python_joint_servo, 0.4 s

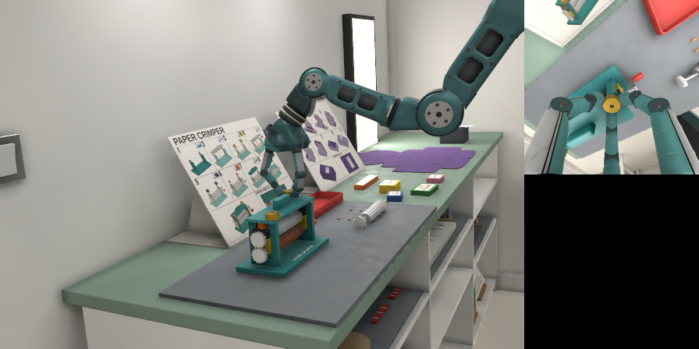R joints 18 27 86 11 -74 164, 570 -135 998, 0 0 -100, -100 2 0, 27, tips 0 -23 152, 19 11 152, -19 11 152. Torso joints 812. Base. Camera 561 1089 1277, 6 -98 -19, -100 -4 -7
arm.servo_j([0.309, 0.465, 1.510, 0.191, -1.297, 2.868])
arm.gripper.move(0.027)
arm.move_thumb(0.000, -0.023, 0.152)
arm.move_index(0.019, 0.011, 0.152)
arm.move_middle(-0.019, 0.011, 0.152)
torso.move(0.812)
base.move(0.000, 0.000, 0.000)

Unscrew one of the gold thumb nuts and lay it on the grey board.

arm.servo_j([0.379, 0.540, 1.380, 0.546, -1.480, 2.274])
arm.gripper.move(0.008)
arm.move_thumb(0.000, -0.014, 0.148)
arm.move_index(0.007, 0.005, 0.146)
arm.move_middle(-0.007, 0.004, 0.146)
